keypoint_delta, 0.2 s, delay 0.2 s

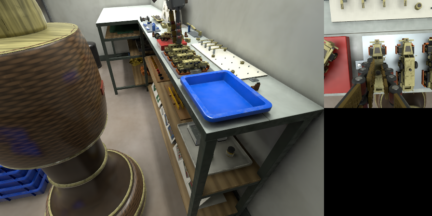R 64 202 744, 11 99 2, 22 0 -97, 12. Base. Camera 1052, -2 62 78, 100 4 0

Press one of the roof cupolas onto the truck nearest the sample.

R499500500497500515504499486 B500500500
